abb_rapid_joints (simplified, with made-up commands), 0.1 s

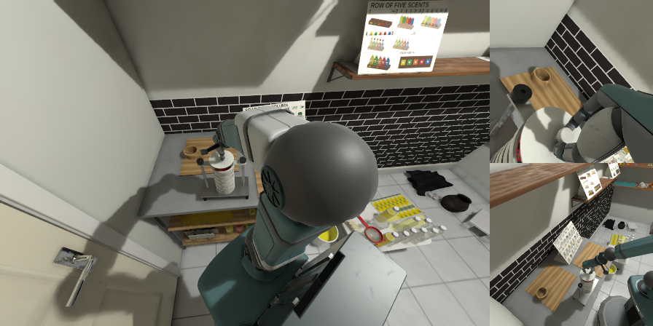R joints 18 -11 137 16 1, 445 -109 1091, 2 1 -100, 95 -33 2, 10, tips 15 28 124, 15 61 126, 7 45 63. Torso joints 649. Base. Head -39 49. Camera 0 123 1598, 51 -42 -75, -63 -77 0
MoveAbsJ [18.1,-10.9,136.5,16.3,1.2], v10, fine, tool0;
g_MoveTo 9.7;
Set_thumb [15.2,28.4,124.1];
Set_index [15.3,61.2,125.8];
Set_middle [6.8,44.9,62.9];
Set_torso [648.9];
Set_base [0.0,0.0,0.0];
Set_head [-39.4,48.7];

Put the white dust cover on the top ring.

MoveAbsJ [18.1,-9.8,138.3,12.8,1.4], v150, fine, tool0;
g_MoveTo 0.0;
Set_thumb [16.0,41.6,120.4];
Set_index [17.4,47.2,121.4];
Set_middle [6.8,44.9,62.8];
